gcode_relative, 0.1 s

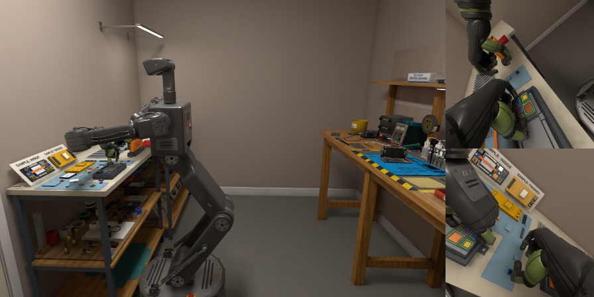R 373 -191 77, 0 0 -100, 100 -4 0, 14, tips 17 26 107, 18 67 108, 6 43 74, -10 40 66, -21 39 59. L 374 -63 40, 0 0 -100, 2 100 0, 29, tips 15 -17 110, 16 -77 110, 6 -45 63, -10 -43 56, -22 -42 51. Base. Camera -300 1425 518, 4 -97 -25, -100 -4 -1

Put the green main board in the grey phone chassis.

T1 G91 G1 X0.0 Y0.0 Z0.0 A0.0 B0.0 C0.0 S13.6
T2 G91 G1 X-0.4 Y-1.4 Z-1.8 A0.0 B0.0 C0.0 S14.5
